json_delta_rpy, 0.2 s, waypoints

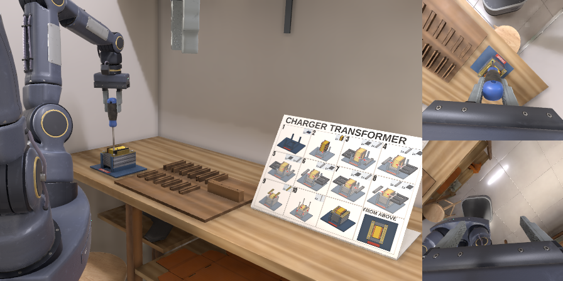R 346 -279 481, 0 0 -100, 0 -100 0, 110. L 223 564 239, 1 4 -100, -96 28 0, 31. Base. Camera 260 -889 493, 20 95 -25, 98 -20 3

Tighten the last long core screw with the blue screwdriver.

{"right": {"position": {"x": -0.1, "y": -0.1, "z": 0.0}}, "left": {"position": {"x": 0.0, "y": -0.6, "z": -1.6}, "rotation": {"roll": -0.1, "pitch": 0.0, "yaw": -0.5}, "grip": 0.20}}
